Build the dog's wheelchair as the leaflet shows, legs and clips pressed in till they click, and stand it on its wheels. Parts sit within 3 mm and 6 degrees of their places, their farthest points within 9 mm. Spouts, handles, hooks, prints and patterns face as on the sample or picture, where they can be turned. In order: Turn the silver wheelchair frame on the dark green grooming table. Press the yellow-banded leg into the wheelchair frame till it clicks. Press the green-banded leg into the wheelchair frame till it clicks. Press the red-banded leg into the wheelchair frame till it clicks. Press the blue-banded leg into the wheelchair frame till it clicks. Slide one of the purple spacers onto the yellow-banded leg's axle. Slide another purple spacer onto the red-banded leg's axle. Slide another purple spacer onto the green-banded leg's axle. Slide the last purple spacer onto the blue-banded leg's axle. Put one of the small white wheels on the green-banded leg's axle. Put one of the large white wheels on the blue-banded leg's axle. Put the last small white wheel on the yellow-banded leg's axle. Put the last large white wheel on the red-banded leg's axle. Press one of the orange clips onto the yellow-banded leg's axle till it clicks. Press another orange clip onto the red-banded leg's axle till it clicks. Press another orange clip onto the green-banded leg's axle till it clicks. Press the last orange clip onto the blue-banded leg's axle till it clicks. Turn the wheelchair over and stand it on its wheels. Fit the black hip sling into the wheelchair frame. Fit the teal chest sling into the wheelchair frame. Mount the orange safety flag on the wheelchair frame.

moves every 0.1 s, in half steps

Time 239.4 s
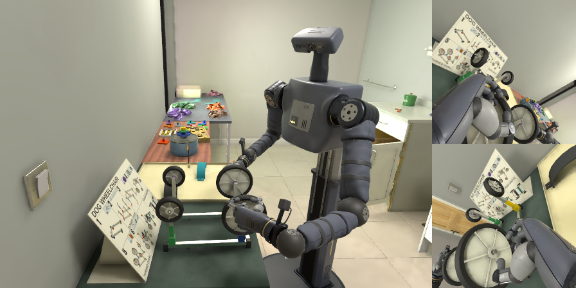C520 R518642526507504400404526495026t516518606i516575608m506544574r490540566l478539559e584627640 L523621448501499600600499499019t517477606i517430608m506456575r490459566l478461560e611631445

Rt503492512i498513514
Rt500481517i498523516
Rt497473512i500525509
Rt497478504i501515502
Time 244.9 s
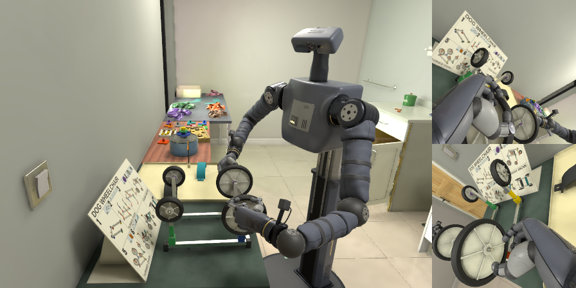C520 R517641529536529411409532474028t515516624i515574625m506544574r490540566l478539559e550610653 L523621448501499600600499499019t517477606i517430608m506456575r490459566l478461560e611631445

R492502512521470505500t500509500i500495500
R491504513521470505500t500498500
R490506518520470506500t500504499i501492498m500500499r500500499
R491510520518470510500t500502500i500498500m500500501r500500501
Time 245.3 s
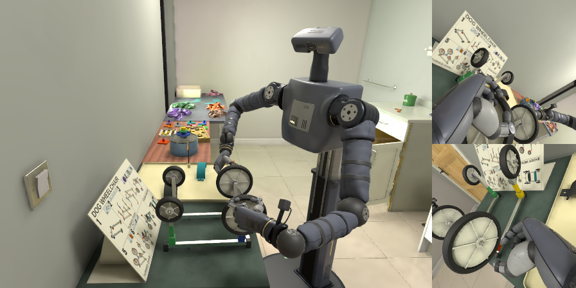C520 R515643534552544427415533459019t515521624i516566625m506544574r490540565l478539559e530592654 L523621448501499600600498499019t517477606i517430608m506456575r490459566l478461560e611631445

R493512522517470511500t500504500
R496514524515470513500t500503501m500500501r500500501
R498516528513468516500t500507499i500493498m500500499r500500499
R496518534510468517500t500502500i499500500m500500499r499500500
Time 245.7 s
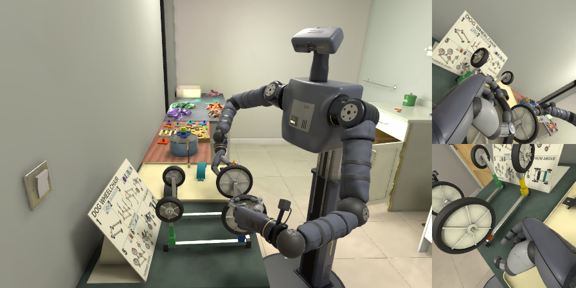C520 R514647540562557446423530443012t515527624i515565625m506544574r490540566l478539559e525586653 L523621448501499600600499499019t517477606i517430608m506456575r490459566l478461560e611631445

R497518539509468516500
R501518544508468517500i500504501m500500501
R503518548505468518500
R503518553502468518500
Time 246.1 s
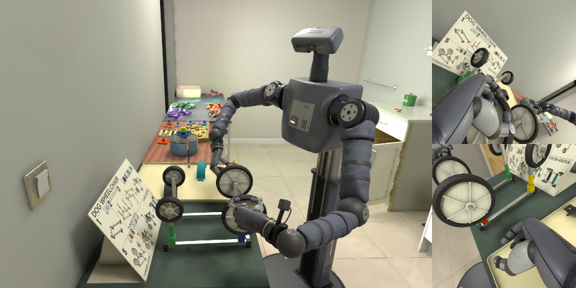C520 R515652551565567464435524427015t515525624i515568625m506544575r490540566l478539559e526583654 L523621448501499600600499499019t517477606i517430608m506456575r490459566l478461560e611631445

R502518557500466517500
R505516559499466516500
R505514564497466515500
R505514567496466517500
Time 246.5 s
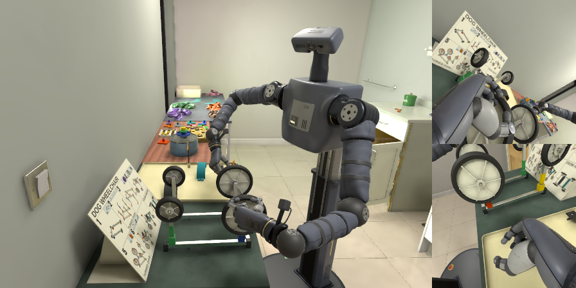C520 R515655566563575480453515413015t515525624i515568625m506544575r490540566l478539559e529579657 L523621448501499600600499499019t517477606i517430608m506456575r490459566l478461560e611631445

R505512571494466515500
R504512575495466514500
R506514579495466514500
R507516585493466514500
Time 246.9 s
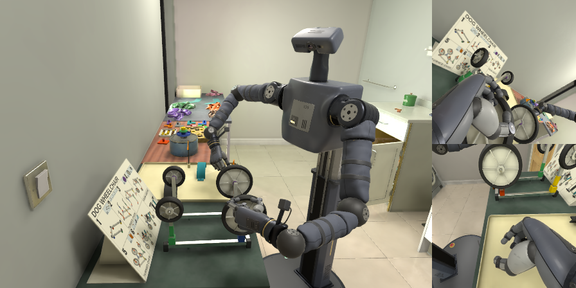C520 R516659583558581492476508403015t515525624i515568625m506544575r490540566l478539559e532573660 L523621448501499600600499499019t517477606i517430608m506456575r490459566l478461560e611631445

R507516589493468514500
R506516591493468514500
R506514577494474513500
R504510554494482508500
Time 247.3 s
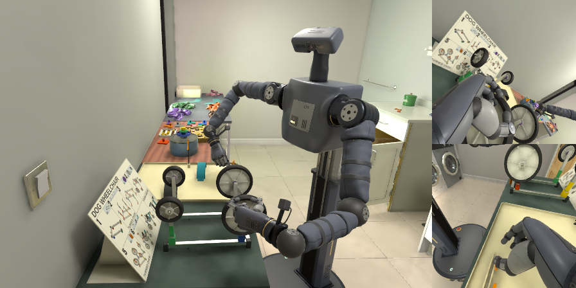C520 R517662602551586498496500400015t515525624i515568625m506544575r490540566l478539559e534567662 L523621448501499600600499499019t517477606i517430608m506456575r490459566l478461560e611631445

R502506528
hold
hold
hold
R500510500
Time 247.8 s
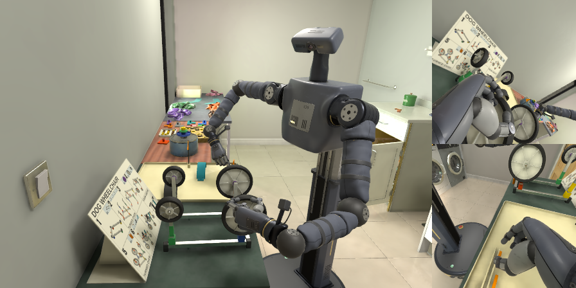C520 R517662604550586499498500400015t515525624i515568625m506544575r490540566l478539559e534566662 L523621448501499600600499499019t517477606i517430608m506456575r490459566l478461560e611631445

R502522501
R502528501
R501528498
R501526498
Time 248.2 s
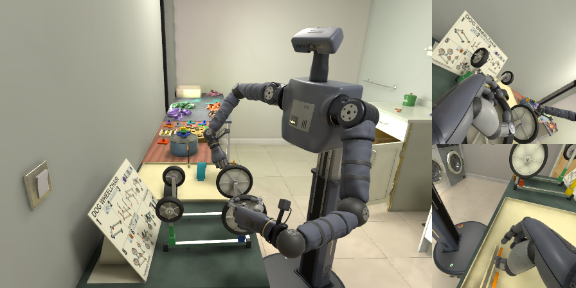C520 R517668604550586499498500400015t515525624i515568625m506544575r490540566l478539559e533571662 L523621448501499600600499499019t517477606i517430608m506456575r490459566l478461560e611631445

R503524499
R502518501
R500514500t500505500i500496500
Ri500495500
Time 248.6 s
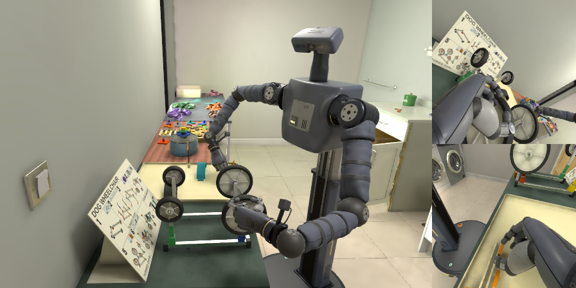C520 R518672604550586499498500400014t515526624i515568626m506544575r490540566l478539559e533575661 L523621448501499600600499499019t517477606i517430608m506456575r490459566l478461560e611631445

R500502500t500505500i500495500
Rt500504500i500494500
Rt500506498i500493498m500500499r501500499
Rt501514496i502486495m500500497r501500497l501500497
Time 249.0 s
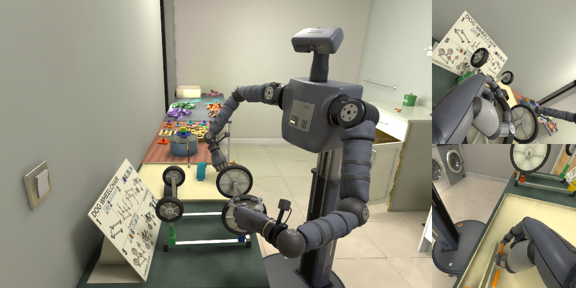C520 R518673604550586499498500400009t515529625i515564626m506544575r490540566l478539559e533575661 L523621448501499600600499499019t517477606i517430608m506456575r490459566l478461560e611631445

Rt501520493i503481492
R500494500500498500500t502520493i503482493m500500497r500500497
R500486500t502521493i503482494m500500497r500500497l501501498
R500472500m500500497l501501498
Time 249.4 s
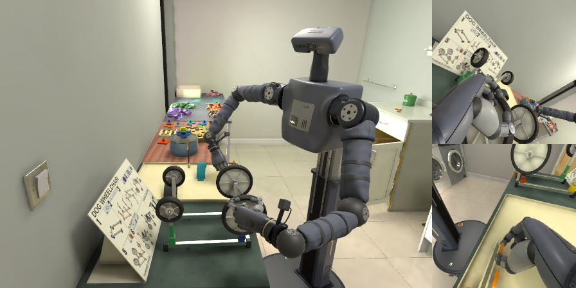C520 R518671604550587499499500400008t515531624i515563625m506544571r491540562l479539556e533574661 L523621448501499600600499499019t517477606i517430608m506456575r490459566l478461560e611631445

R500462500m500500497r500500497l500500498
R500458500t502519494m500500497r500500497l500500498
R500462500
R500470500i504480493m500500497r499501497l500501498
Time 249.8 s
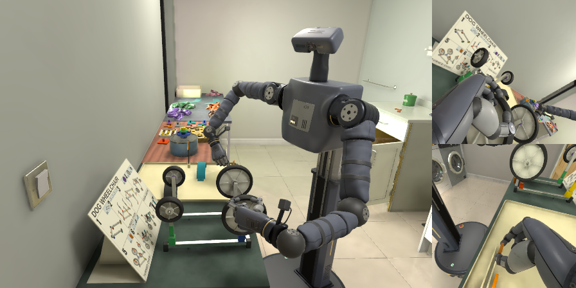C520 R518663604550587499499500400008t515531624i515563625m507544567r491540559l479540553e534567662 L523621448501499600600499499019t517477606i517430608m506456575r490459566l478461560e611631445

R500480500
Ri503481493m500500497l500501498
hold
R500500500m500501498r500501499l500501499
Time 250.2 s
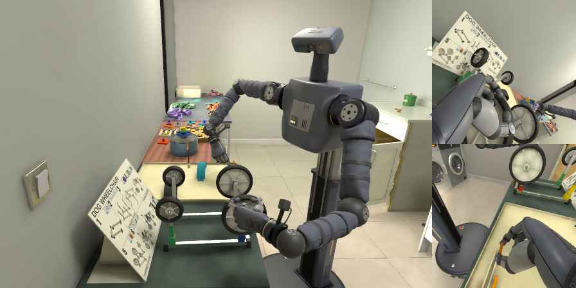C520 R518660604550587499499500400008t515531624i516563625m507544564r490541557l478541551e534565663 L523621448501499600600499499019t517477606i517430608m506456575r490459566l478461560e611631445

hold
R499498497500502500500
R491492489500508500500r500502499
R480486476500514500500
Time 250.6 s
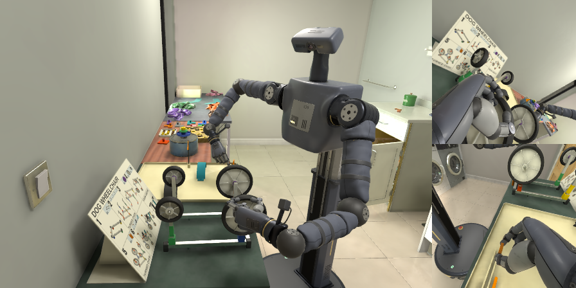C520 R517659603550586498496500400008t515531624i516563625m507545563r490542556l478542551e534564663 L523621448501499600600499499019t517477606i517430608m506456575r490459566l478461560e611631445

R465474462500522500500
R454466447500532500500
R452464443498536499500
R450462442498534499500
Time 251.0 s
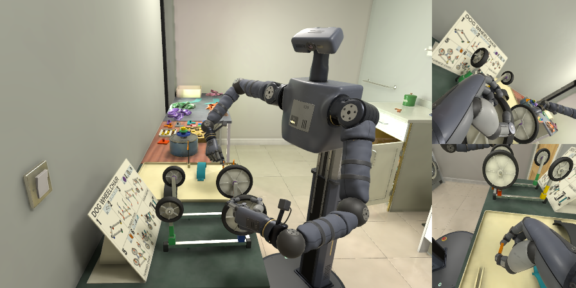C520 R507653592549586487475500403008t515531624i516563625m507545563r490543556l478542551e534564663 L523621448501499600600499499019t517477606i517430608m506456575r490459566l478461560e611631445

R450462442498534499500
R450462442498536499500
R453464441500536500500
R451464440499536502500
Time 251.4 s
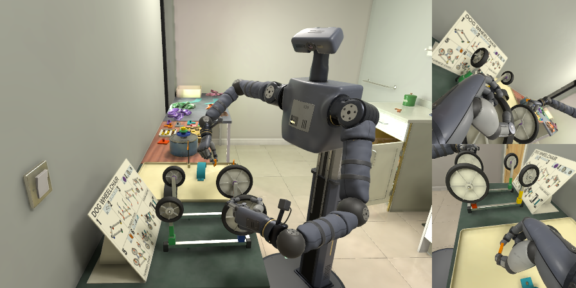C520 R496644578544586474450500413008t515531624i516563625m507545563r490543556l478542551e533565662 L523621448501499600600499499019t517477606i517430608m506456575r490459566l478461560e611631445

R451462440497534501500t503520493
R452462443498534499500
R452462443498536499500
R451462440498536499500e478526483
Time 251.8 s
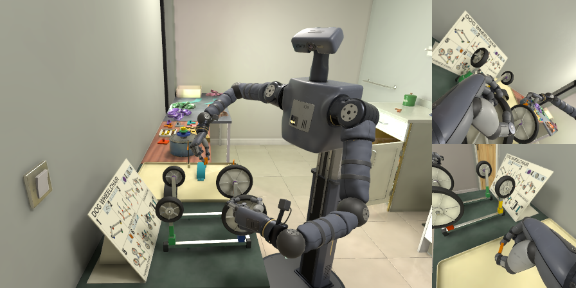C520 R485636565536585462429499429008t515531624i516563625m507545563r490543556l478542551e530571660 L523621448501499600600499499019t517477606i517430608m506456575r490459566l478461560e611631445

R451462440499536497500e473526479
R451462440498536499500
R453464441500536500500
R453464441500536500500
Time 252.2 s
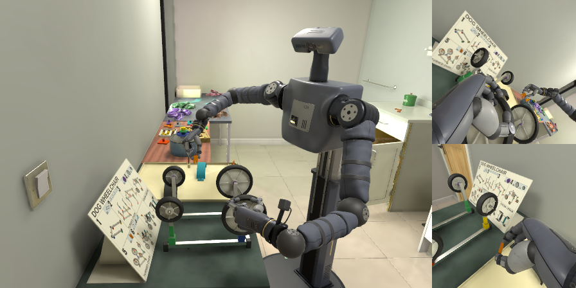C520 R474628551526585454413499451008t515531624i516563625m507545563r490543556l478542551e524578654 L523621448501499600600499499019t517477606i517430608m506456575r490459566l478461560e611631445

R451462440498538499500
R451462440498538499500
R451464440500536500500
R453464441500534500500
